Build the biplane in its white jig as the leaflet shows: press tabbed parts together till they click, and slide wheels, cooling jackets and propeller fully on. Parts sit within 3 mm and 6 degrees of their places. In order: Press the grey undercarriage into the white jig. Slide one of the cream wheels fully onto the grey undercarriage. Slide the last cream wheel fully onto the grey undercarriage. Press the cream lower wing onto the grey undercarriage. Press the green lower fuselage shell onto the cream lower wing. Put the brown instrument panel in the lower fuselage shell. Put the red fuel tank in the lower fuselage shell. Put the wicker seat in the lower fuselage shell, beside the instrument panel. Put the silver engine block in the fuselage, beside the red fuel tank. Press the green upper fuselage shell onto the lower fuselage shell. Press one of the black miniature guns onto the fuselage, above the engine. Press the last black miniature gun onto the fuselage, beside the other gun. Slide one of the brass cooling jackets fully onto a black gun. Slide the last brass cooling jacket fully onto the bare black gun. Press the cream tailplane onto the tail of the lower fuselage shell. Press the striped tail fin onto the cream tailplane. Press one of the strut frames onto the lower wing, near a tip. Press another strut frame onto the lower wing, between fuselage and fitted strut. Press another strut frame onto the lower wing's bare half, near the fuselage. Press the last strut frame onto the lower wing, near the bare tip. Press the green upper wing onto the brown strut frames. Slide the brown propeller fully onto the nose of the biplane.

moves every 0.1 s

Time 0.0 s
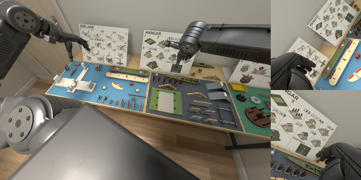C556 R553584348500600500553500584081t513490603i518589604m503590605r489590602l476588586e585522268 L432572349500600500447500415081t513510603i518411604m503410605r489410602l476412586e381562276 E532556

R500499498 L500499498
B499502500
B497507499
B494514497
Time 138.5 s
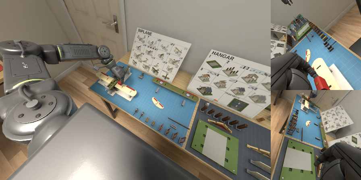C556 R626595224500600500454500589027t512512605i513567605m505537562r491534555l482533550e593544148 L469625350501600500415500553012t512478604i513443605m506462553r492465548l482465543e401553318 E532556

L454503514
L472510508
L487511504
hold
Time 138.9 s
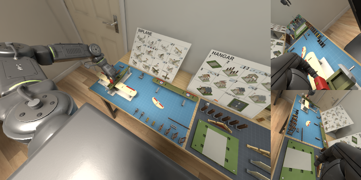C556 R626595224500600500454500589027t512512605i513567605m505537562r491534555l482533550e593544148 L458626354500600500415500553012t512478604i513443605m506462553r492465548l482465543e399553315 E532556

hold
hold
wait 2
L500499499
L501499499
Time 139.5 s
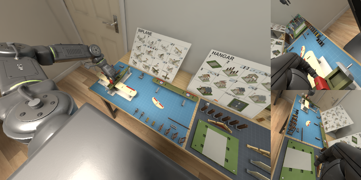C556 R626595224500600500454500589027t512512605i513567605m505537562r491534555l482533550e593544148 L457628354500600500415500553012t512478604i513443605m506462553r492465548l482465543e399553315 E532556

L501499498
hold
hold
L500499499
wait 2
L499501500500500499500
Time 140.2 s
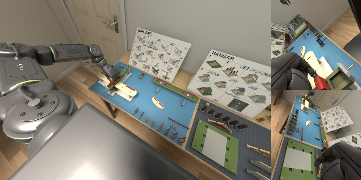C556 R626595224500600500454500589027t512512605i513567605m505537562r491534555l482533550e593544148 L457627354500600500415500553012t512478604i513443605m506462553r492465548l482465543e399553315 E532556

L499503500
L499503500499500499500
hold
L500501499
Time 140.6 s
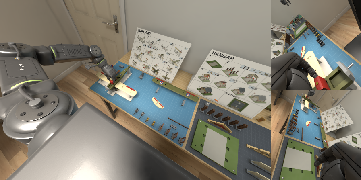C556 R626595224500600500454500589027t512512605i513567605m505537562r491534555l482533550e593544148 L457628354501600499415501553012t512478604i513443605m506462553r492465548l482465543e399553316 E532556

L500502499
L500504499
L499504499
L499503499
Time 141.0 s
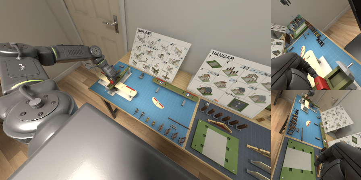C556 R626595224500600500454500589027t512512605i513567605m505537562r491534555l482533550e593544148 L458629354501600499415501553012t512478604i513443605m506462553r492465548l482465543e400554316 E532556

hold
hold
hold
hold
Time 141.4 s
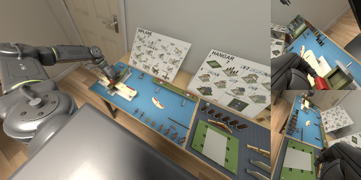C556 R626595224500600500454500589027t512512605i513567605m505537562r491534555l482533550e593544148 L458630354501600499415501553012t512478604i513444605m506462553r492465548l482465543e400554316 E532556

L499502499501500500500
L499505499
L499506499
L499506499
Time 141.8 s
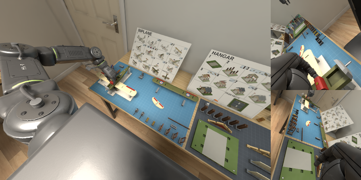C556 R626595224500600500454500589027t512512605i513567605m505537562r491534555l482533550e593544148 L457631354501600500415501553012t512478604i513444605m506462553r492465548l482465543e400554316 E532556

hold
Lt502492498r499499499
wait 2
L500500499t501496499i501505499
Lt499500500i500501500r501500500
L500499499t500501500i500499500
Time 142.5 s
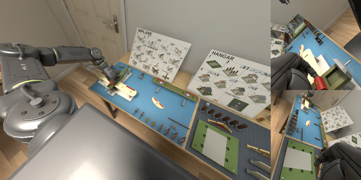C556 R626595224500600500454500589027t512512605i513567605m505537562r491534555l482533550e593544148 L457632354501600500415501553014t512479604i513443605m506462553r492464547l482465543e400554317 E532556

Lt500501500i500498500
L499495499t500502500i500497500
L499490499t500503500i500497500
L499483499t500505500i500495500m500501504r499500502l500501503
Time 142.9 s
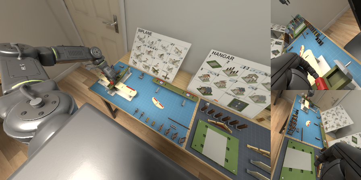C556 R626595224500600500454500589027t512512605i513567605m505537562r491534555l482533550e593544148 L457631354501600500415501553017t512481604i513440605m506462553r492464547l482465543e400554316 E532556

L499477500m500500505r499501503
L499471500m500500505r500503504l501502503
L500468499m499500505r500501505l500501504
L500471499m499501504r500500503
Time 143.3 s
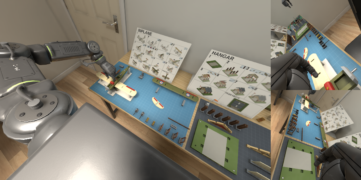C556 R626595224500600500454500589027t512512605i513567605m505537562r491534555l482533550e593544148 L457622354501600500415501553023t512485604i513436605m506463559r492466552l482467547e398552314 E532556

L500478499m500501503r500499503l500500503
L499487499m500500502r500500502
L499493499
hold
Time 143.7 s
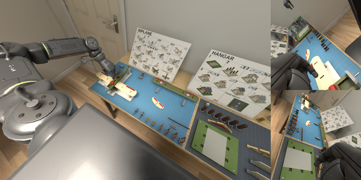C556 R626595224500600500454500589027t512512605i513567605m505537562r491534555l482533550e593544148 L457617354501600500415501553023t512485604i513436605m505463562r492466555l482467550e397551313 E532556

hold
hold
hold
B499494503
B498484508
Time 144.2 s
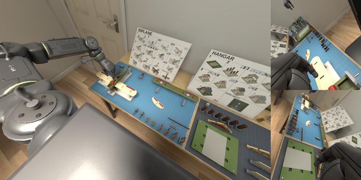C556 R626595224500600500454501589027t512512605i513567605m505537562r491534555l482533550e594544147 L458617354501600500415501553023t512485604i513436605m505463562r492466555l482467550e397551312 E532556

L501499498 B497472514
B495462520
B494452525
B494445528
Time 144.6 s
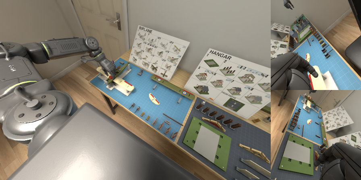C556 R626595224500600500454500589027t512512605i513567605m505537562r491534555l482533550e591544149 L458617354501600500415501553023t512485604i513436605m505463562r492466555l482467550e396551316 E532556

B494440530
B493437532
B493436533
B493437532
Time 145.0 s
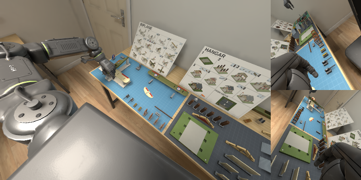C556 R626595225500600500454500589027t512512605i513567605m505537562r491534555l482533550e590544149 L457617354501600500415501553023t512485604i513436605m505463562r492466555l482467550e395551316 E532556

B493440530
B494446528
B495454524
B496463519
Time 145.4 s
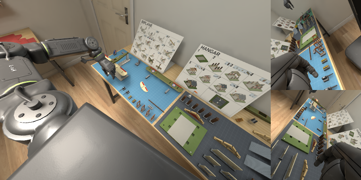C556 R625596225500600500454500589027t512512605i513567605m505537562r491534555l482533550e590544150 L457616354501600500415500553023t512485604i513436605m505463562r492466555l482467550e395551316 E532556

B497474513
B498486508
hold
hold
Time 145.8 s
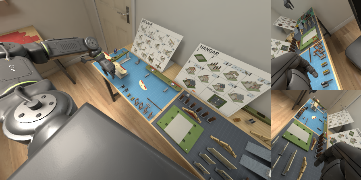C556 R625596225500600500454500589027t512512605i513567605m505537562r491534555l482533550e593544148 L457617354501600500415501553023t512485604i513436605m505463562r492466555l482467550e396551313 E532556

hold
hold
hold
hold
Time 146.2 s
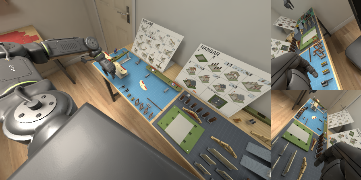C556 R626595224500600500454500589027t512512605i513567605m505537562r491534555l482533550e593544148 L457617354501600500415501553023t512485604i513436605m505463562r492466555l482467550e396551313 E532556

hold
hold
E499500
E487498
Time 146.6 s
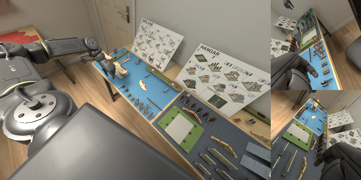C556 R626595225500600500454500589027t512512605i513567605m505537562r491534555l482533550e593544148 L457617354501600500415501553023t512485604i513436605m505463562r492466555l482467550e397551313 E532556

E463494
E431488
E399482
E372478
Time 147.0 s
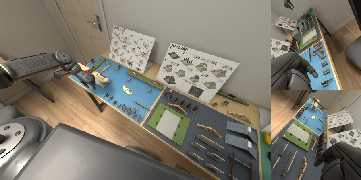C554 R624596254500600500434500575027t512512605i513567605m505537562r491534555l482533550e610544172 L430618340501600500405501531023t512485604i513436605m505463562r492466555l482467550e380552286 E519554

E354475
E347474
E350475
E365477
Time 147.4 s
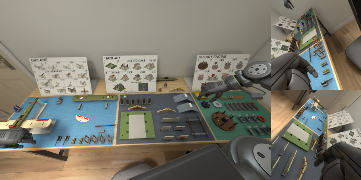C547 R585598323500600500402500522027t512512605i513567605m505537562r491534555l482533550e623546249 L378620277501600501405501469023t512485604i513436605m505463562r492466555l482467550e371554204 E482548

E388481
E420486
hold
hold
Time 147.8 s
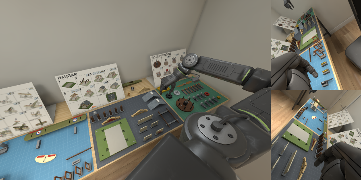C543 R540600349500600500402500480027t512512605i513567605m505537562r491534555l482533550e605548297 L369621224500600501426501433023t512485604i513436605m505463562r492466555l482467550e392556154 E458544

hold
hold
hold
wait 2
R497502502500501500500t500504500i500496500 L501496496500498500500
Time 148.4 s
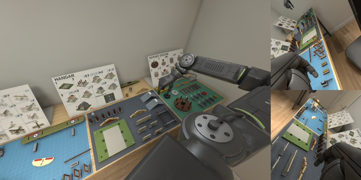C543 R539600350500600500402500479027t512512605i513567605m505537562r491534555l482533550e604548298 L369621222500600501426501432023t512485604i513436605m505463562r492466555l482467550e393556152 E458543

R492506507500502500500t500506499i500495499 L502492491500495500500
R482514515500504500500t502519496i502481496m500500498r500500498l501500498 L504483482500489500500
R472521523500506500500t500502500i500498500m500499500r501500500l501500500 L505475473500483500500
R462529531500508500500t501511498i501489498m500500499r500500499l500500499 L507466463500476500500
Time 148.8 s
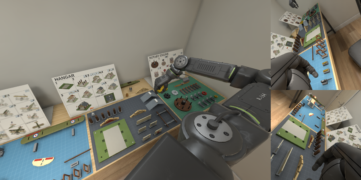C543 R532605355501600500401500484011t513522603i514556604m505536562r492534555l482533549e601549304 L370616216500600501436500423023t512485604i513436605m505463562r492466555l482467550e397554147 E458543

R454534538501510500500t499493502i499507502m500500501r500500501l500500501 L508461457499473500500
R449538542501512500500 L508460457499473500500
R447539544501512500500 L507464461499475499500
R446540544501512501500 L506473470500481499500
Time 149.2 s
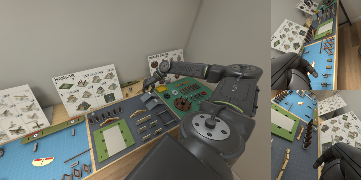C543 R516617369501600499400501496018t513518605i513561606m505537562r492534555l482533550e590553320 L372603203500600500461500408023t512485604i513436605m505463562r492466555l482467550e412551134 E458543

R445540545501512501500 L504481479500486499500
R445541545501512500500 L502490488
R445540545502513500500 L501495494
R445540544502513500500e437524532
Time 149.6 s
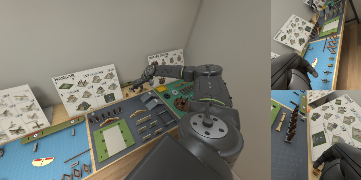C543 R499630383501600498400501509019t512517605i513561606m505537562r492534555l482533550e573561333 L373600199500600500470500405023t512485604i513436605m505463562r492466555l482467550e418549129 E458543

R446539543502512500500e432525527
R451536540502511500500e433525520
R457531535502510500500e436524514
R468524526502508500500
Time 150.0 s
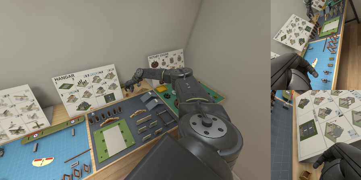C543 R484641396500600498402501520019t512517605i513561606m505537562r492534555l482533550e552569340 L373600199500600500470500405023t512485604i513436605m505463562r492466555l482467550e419549129 E458543

R478516518
R488508510502503500500
hold
hold
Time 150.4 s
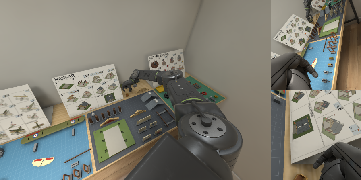C543 R479644399500600500403501524019t512517605i513561606m505537562r492534555l482533550e543572341 L373600199500600500470500405023t512485604i513436605m505463562r492466555l482467550e419549129 E458543

R500500500
hold
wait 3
R502500500
hold
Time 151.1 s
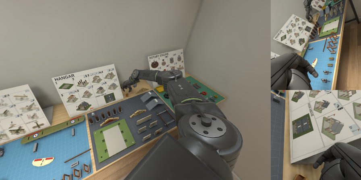C543 R479645400500600500403500524019t512517605i513561606m505537562r492534555l482533550e543572341 L373600199500600500470500405023t512485604i513436605m505463562r492466555l482467550e419549129 E458543

hold
R501499500
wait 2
R501501499
R501503499
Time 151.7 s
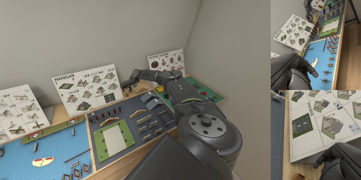C543 R479645400500600500403500524019t512517605i513561606m505537562r492534555l482533550e542573341 L373600199500600500470500405023t512485604i513436605m505463562r492466555l482467550e419549129 E458543

R501504499
R501505499500500499500
R501507499
R501510499
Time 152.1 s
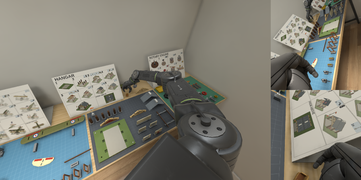C543 R480647400501600500403501524019t512517605i513561606m505537562r492534555l482533550e542574341 L373600199500600500470500405023t512485604i513436605m505463562r492466555l482467550e419549129 E458543

R501514500
R501518500
R501518499
R501515499
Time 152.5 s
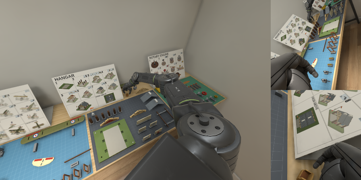C543 R480652400501600500403501524019t512517605i513561606m505537562r492534555l482533550e539577340 L373600199500600500470500405023t512485604i513436605m505463562r492466555l482467550e419549129 E458543

R501510499500500500500
hold
hold
hold
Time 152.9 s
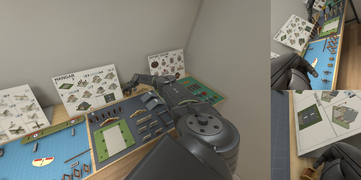C543 R480654400501600500403501524019t512517605i513561606m505537562r492534555l482533550e537579340 L373600199500600500470500405023t512485604i513436605m505463562r492466555l482467550e419549129 E458543

hold
Rt500507500i500494500
hold
Rt500506500i500494500
Rt500505500i500493500
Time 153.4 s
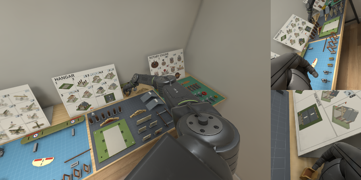C543 R480654400501600500403501524010t513524605i513555606m505537562r492534555l482533550e537579340 L373600199500600500470500405023t512485604i513436605m505463562r492466555l482467550e419549129 E458543

Rt500504500i500494500
Rt500502499i500497499
Rt501507498i501493498m500500499r500500499l500500499
Rt501511497i502490497m500500497r500500497l501500498
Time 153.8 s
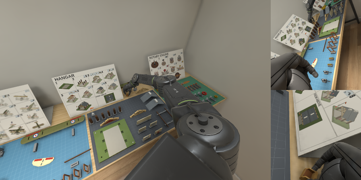C543 R480654400501600500403501524008t513524605i513553606m505537562r492534555l482533550e537579340 L373600199500600500470500405023t512485604i513436605m505463562r492466555l482467550e419549129 E458543

Rt501510497
Rt501511497m500500497l501500498
R501497499i501490497m500500497r500500498l501500498
R501493499t501510498r500500498
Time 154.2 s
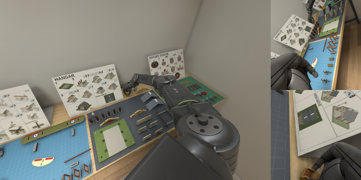C543 R480654400501600500403501524007t513525604i513553606m505537558r492534552l483533547e537579340 L373600199500600500470500405023t512485604i513436605m505463562r492466555l482467550e419549129 E458543

R501487499m500500497r500500498l500500498
R501480500
R501473497t501510497m500500498r500500498l500500498
R501467492m500500498r500500498
